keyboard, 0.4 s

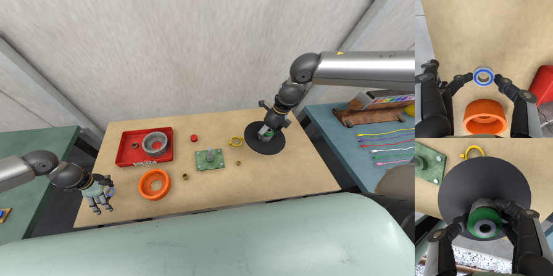R 270 521 374, 0 100 0, 81 0 58, 51, tips 0 -33 144, 23 26 146, 0 36 146, -23 27 146. L -455 678 154, 0 100 0, -13 0 99, 36, tips 0 27 145, 23 -85 142, 0 -27 146, -23 -78 145. Base. Head -7 56. Camera 739, 0 83 56, 100 0 0

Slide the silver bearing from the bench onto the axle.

R> x15 L> d82 r24 w33 x15 index 0 2 0
